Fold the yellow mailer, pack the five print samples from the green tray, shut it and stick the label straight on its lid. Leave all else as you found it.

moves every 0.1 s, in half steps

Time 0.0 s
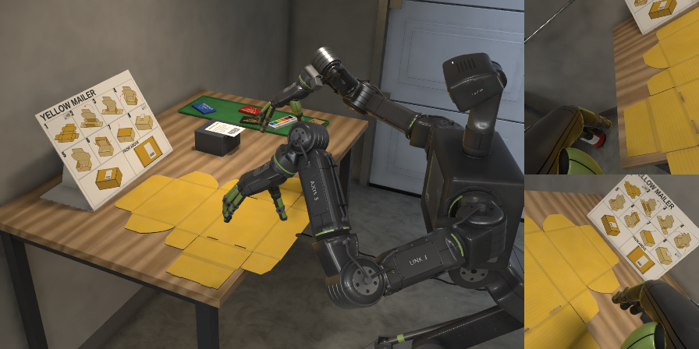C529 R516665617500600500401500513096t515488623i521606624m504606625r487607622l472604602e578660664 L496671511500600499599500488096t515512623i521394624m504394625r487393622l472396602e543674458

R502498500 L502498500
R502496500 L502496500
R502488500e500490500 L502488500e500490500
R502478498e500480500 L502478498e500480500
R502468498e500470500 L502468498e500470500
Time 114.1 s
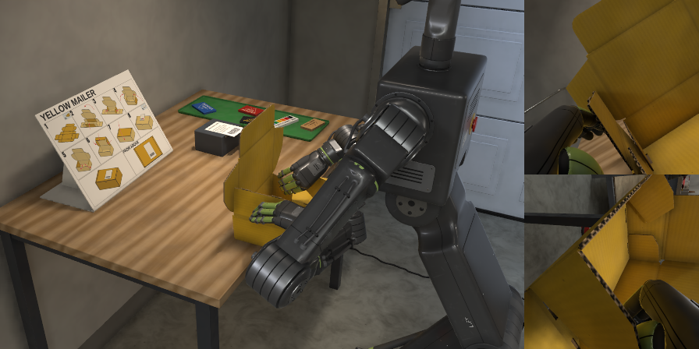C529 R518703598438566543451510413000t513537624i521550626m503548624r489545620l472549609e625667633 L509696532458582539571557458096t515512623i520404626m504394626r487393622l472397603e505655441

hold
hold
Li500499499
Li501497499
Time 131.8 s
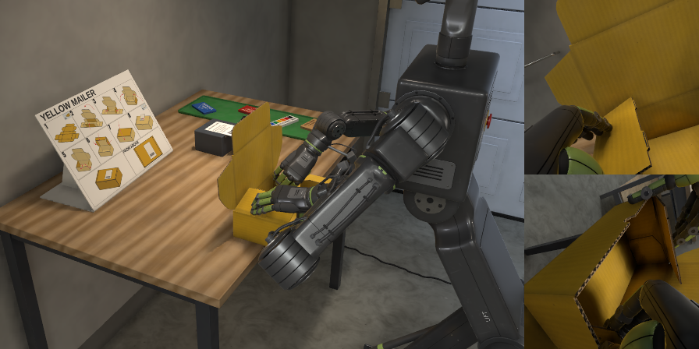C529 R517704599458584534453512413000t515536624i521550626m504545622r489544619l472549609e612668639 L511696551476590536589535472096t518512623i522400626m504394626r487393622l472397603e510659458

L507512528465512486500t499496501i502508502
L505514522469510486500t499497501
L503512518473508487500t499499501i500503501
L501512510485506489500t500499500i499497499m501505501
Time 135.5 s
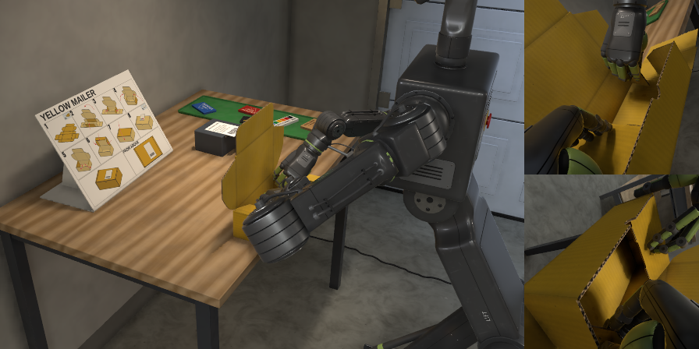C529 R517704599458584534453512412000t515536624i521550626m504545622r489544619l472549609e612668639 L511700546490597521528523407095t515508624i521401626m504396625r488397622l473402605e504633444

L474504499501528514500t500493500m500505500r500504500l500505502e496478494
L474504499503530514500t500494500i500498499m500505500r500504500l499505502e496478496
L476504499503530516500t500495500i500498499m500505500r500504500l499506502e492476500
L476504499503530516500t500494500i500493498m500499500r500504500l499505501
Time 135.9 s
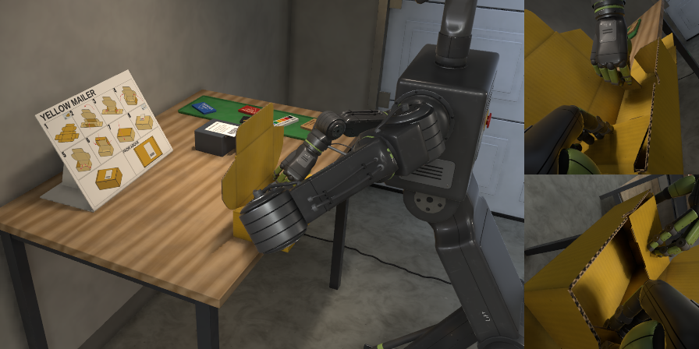C529 R517704599458584534453512412000t515536624i521550626m504545622r489544619l472549609e612668639 L506701546484595526503527404084t515501624i521403627m504402625r487402622l473412609e502628443

L480504501501528516500t500494500r500504500l500502500
L484502503499526520500t500494500r500504500
L488500505497526522500t500494500r500504500l499497498
L490500507497526522500t500494500r500504500l499497498
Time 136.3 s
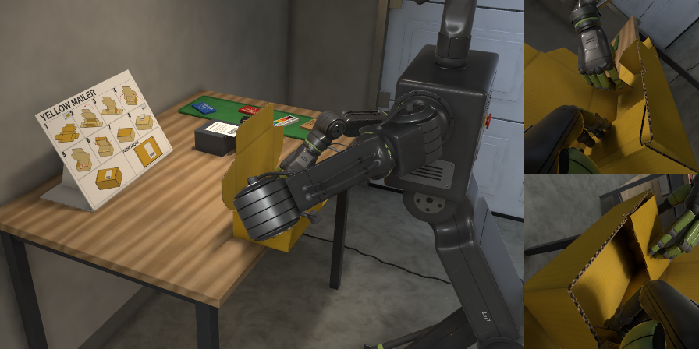C529 R517704599458584534453512412000t515536624i521550626m504545622r489544619l472549609e612668639 L502701547477592530479525406081t515494624i521396625m504399625r487407622l474417611e500624446

L491500510497526522500t500495500r500504500l499497498
L492500508497524524500t500495500r500505500l499492498
L490500507495524524500t500496500r500504500
L492502506495520524500t500496500r500505500
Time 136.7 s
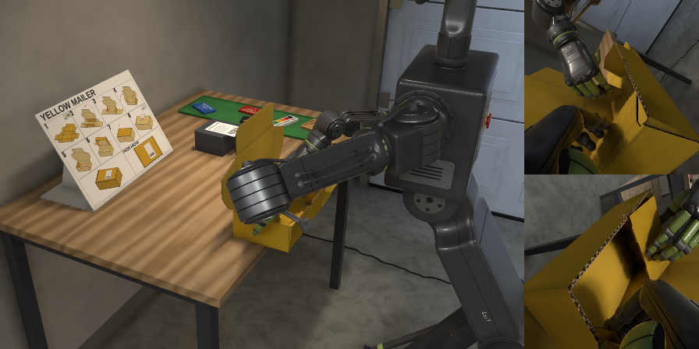C529 R517704599458584534453512412000t515536624i521550626m504545622r489544619l472549609e612668639 L500700549467588534457518412076t516488624i521395625m504399625r488412622l473412610e496619450

L496506504497510522500r500505500
R508526494498498492500 L500510502499500520500t499497500r500505500
R508524496497498490500 L500512502501498520500r500505500
R506520496 L500514500501496520500t500498500r500505500
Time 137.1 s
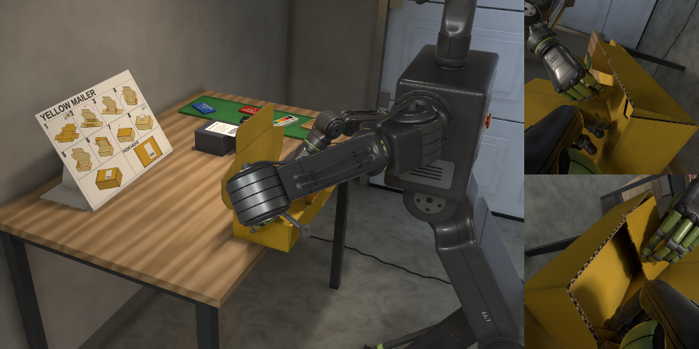C529 R517704599460585533454512412000t515536624i521550626m504545622r489544619l472549609e611668639 L499702550454582535451509413073t515485624i521395624m504399625r488418622l472410609e497623450

R506516496496498492500 L500514500499496520500t500498500r500505500
R506514496495498490500 L498512500497496518500t500503500m500501500r500500501l500497499
R506512496495500490500 L498510500497496514500t500496499i500504501m500503500r500481500l500493497
R506510496 L498510498496494508500l500493497
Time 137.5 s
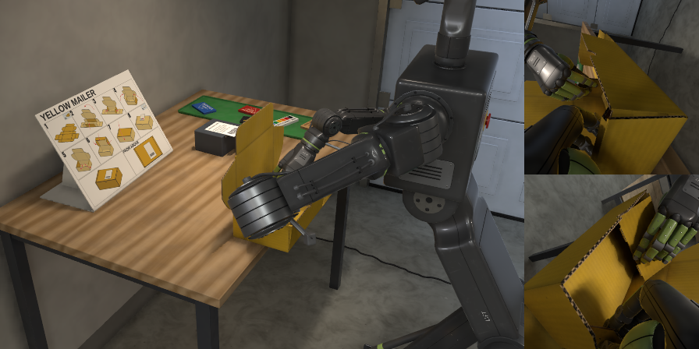C529 R518704599463588531454512412000t516536624i521550626m504545623r489544619l472549609e610667640 L498704550443576533453502412071t515484624i521395625m504400625r487417623l472407608e498628450

L498508498494492506500t501494499i500504501r500487499l500496498
R504510496 L498508498496494506500t500496500i500502500m500502500r500498499l500498499
L498508498496494506500m500502500l500499500
L496508500494494506500m500502500r500501500
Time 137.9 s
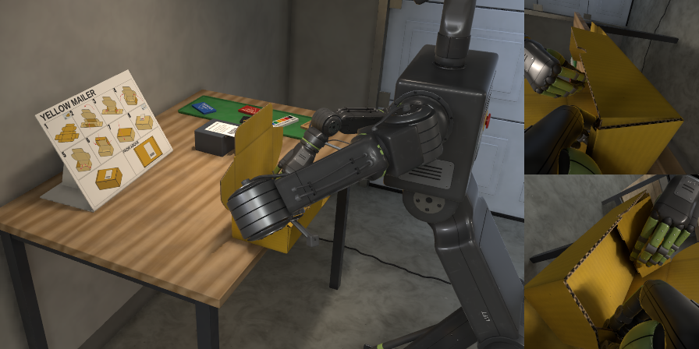C529 R518704599464588531454512412000t515537624i521550626m503546623r489544619l472549609e609667640 L497706549439574527457497410060t515478623i520403627m504403625r487405622l473405607e497630453

L496508502492498506500t500498500i501499500m500502500r500501500l499500500
L494508502492502506500t500498500i501499500l500499500
L494508502492504506500t500497500i501500500m500502500r500501500l500498499e489490521
L496510502492502504500t500496499i500504500m500502500r500501500l500499500e487488521
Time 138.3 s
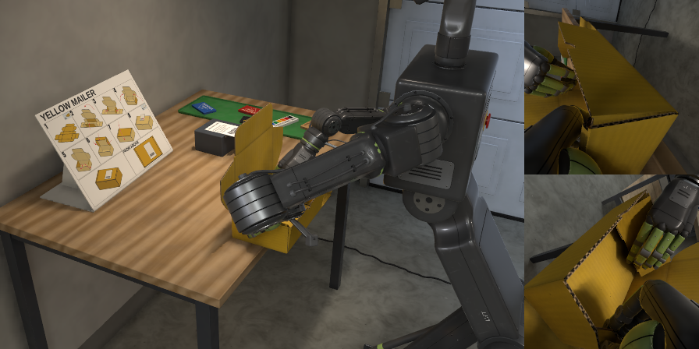C529 R518704599464588531454512412000t515537624i521550626m503546623r489544619l472549609e609667640 L496708549436573523457490410058t515476624i521401626m504405625r488405622l473404607e495629457

L496510502492502504500i500506501l500501501
L496510502494502504500t501495499m500503500r500502500
Lt501495500i500505501l500501500
L498504502498500502500t501495499l500501500
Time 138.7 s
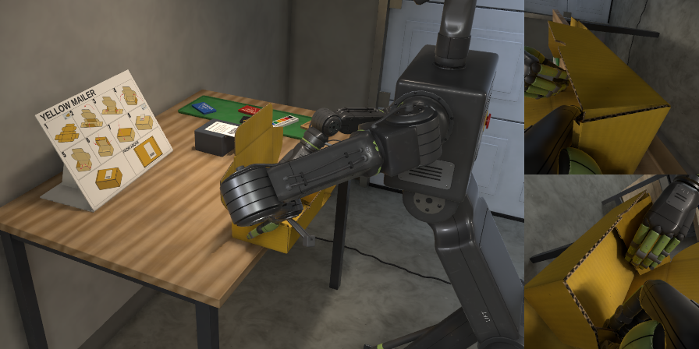C529 R518704599464588531454512412000t515537624i521550626m503546623r489544619l472549609e609667640 L495709549435573522455486412051t516472623i521405627m504408625r488407622l473407608e494627459

L498504500t500495499i500505500m500502500
Lt500493499i500508500m500504500r500502500l499500500
L500502500t500493499m500504500l499499500
Lt501491498i499508500m500505500r500503500l499500500
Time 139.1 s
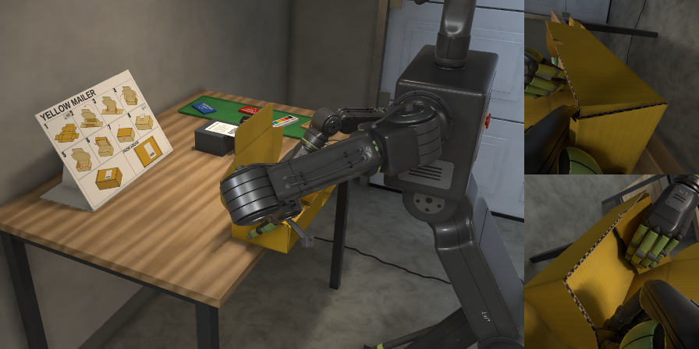C529 R518704599464588531454512412000t515537624i521550626m503546623r489544619l472549609e609667640 L495710549435573521455486412043t515468622i521409627m504411625r488409622l473411609e494627459

L500500500t501490497i499508500m500505500r500503500
Lt501489497i499509500m500505500r500503500
L502500500t502488497i500509500m500505500r500503500l500502500
L502498500t502487496i500510499
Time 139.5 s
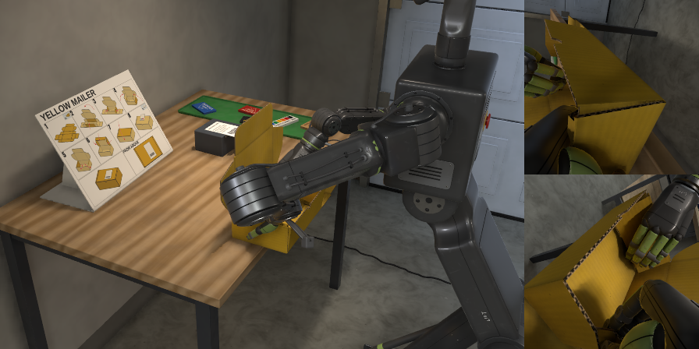C529 R518704599464588531454512412000t515537624i521550626m503546623r489544619l472549609e609667640 L494710548435573521455485412038t515466622i521412626m504415625r488412622l472411609e494627459

L502498500t502485495i500511499m500504499r500502500
L502500500t502484495i499511499m500505499r500503500l500502500
Lt502482494i499509499m500506499r500504500
Lt502480493i500508499m500506500r500505500
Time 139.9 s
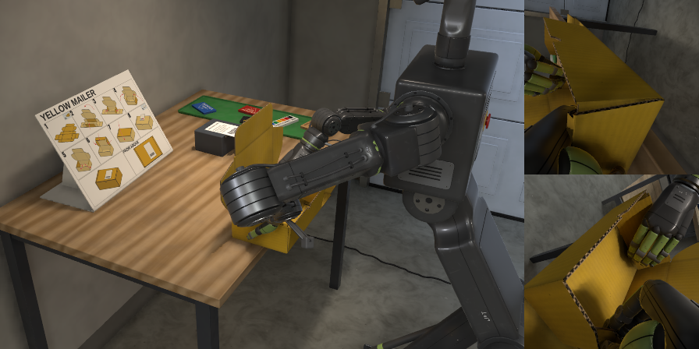C529 R518704599464588531454512412000t515537624i521550626m503546623r489544619l472549609e609667640 L494710548435573520456485411027t516463622i520421625m504421624r488416622l473414609e494627459

Lt502478492i500508499m500506500r500505500l500502500
Lt503477491i500508499m500505500r500505500
Lt503476490i500508499m500505499r500504500l500502500
L506500506t503474488i500508499m500504499r500504500l500502500
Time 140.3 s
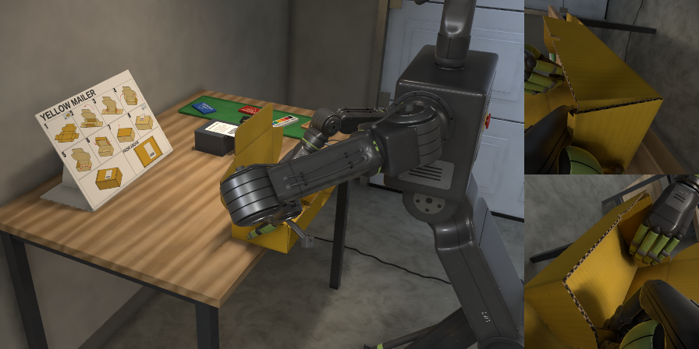C529 R517704598464588531454512412000t516537624i521550626m503546623r489544619l472549609e609667640 L494710547434573519457484411018t516460622i520427625m504428624r488422622l473416609e494627459

Lt503472487i500508498m500504499r500504500
Lt504472486i500508498m500504499l500502500
Lt504471485r500502500l500502500
Lt504471484m500502500l500502500
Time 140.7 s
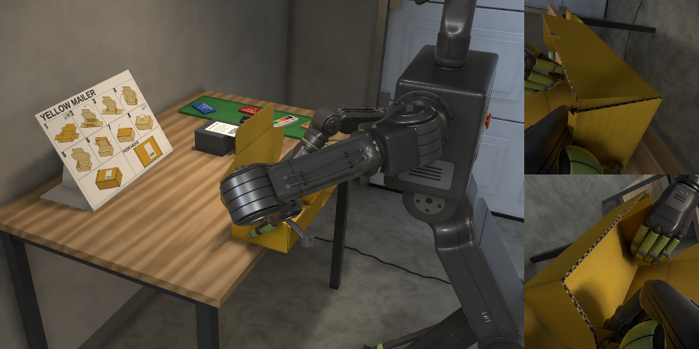C529 R518704598464588531454512412000t516537624i521550626m503546623r489544619l472549609e609667640 L493710547434573518458484411009t516457622i520432624m505433623r488426622l472419609e494627459

Lt504470484i500505499m500502500r500501500l500502500
Lt504469483i500507499m500503500r500503500l500502500
R504510500498498496500 Li500506499l500502500
L510500509504506498500l500502500
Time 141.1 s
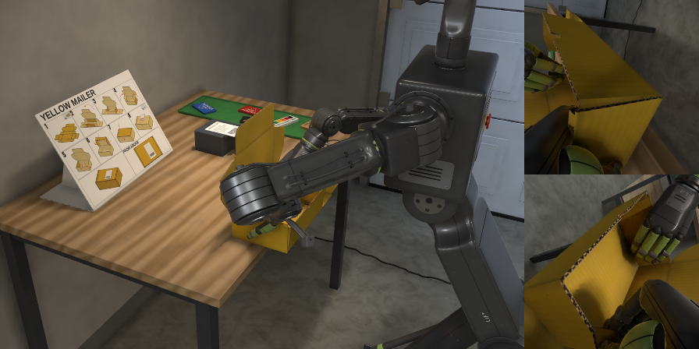C529 R518704598464588531454512412000t516536624i521550626m504546623r489544619l472549609e609667640 L493710547434573518458484411007t515456622i521433624m505434623r488428622l472421609e494626459

R504508500496500494500 L510498509l500502500
R502506500 L510496509506506496500m500502499l500502500
R502504500496498494500 Ll500502500
R502502500 L510496507504506498500t504472484l500502500
